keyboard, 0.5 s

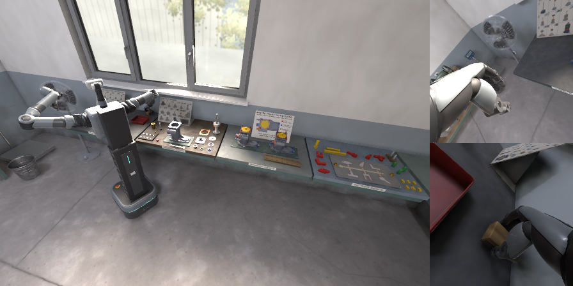R -825 1188 2219, 9 98 18, -90 0 44, 42, tips 16 14 124, 26 73 125, 6 73 124, -15 73 120. L -1456 846 1606, 1 100 0, 72 0 -70, 38, tips 17 -20 123, 26 -74 125, 6 -74 125, -13 -40 66. Base. Camera 1221, 2 60 80, 100 -4 0

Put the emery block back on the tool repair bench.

R> f14 x15 ring 0 1 1
